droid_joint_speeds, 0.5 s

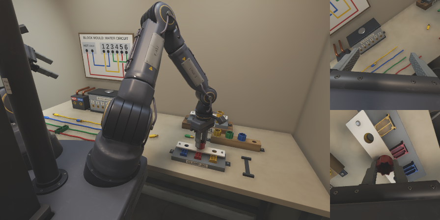R joints -14 43 -66 114 41 37 -125, 345 -410 67, 0 0 -100, -81 59 0, 33. L joints -1 -41 -11 134 14 41 100, 312 239 368, 74 -37 -56, -63 -69 -37, 110. Torso joints 558. Base. Camera -327 -375 491, 91 17 -38, 19 -98 2

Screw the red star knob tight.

[-0.14, 0.31, -0.34, 0.00, 0.48, 0.28, 1.51, 1.00, 0.00, 0.00, 0.00, 0.00, 0.00, 0.00, 0.00, 0.00, -0.001, 0.000, 0.000, 0.000]
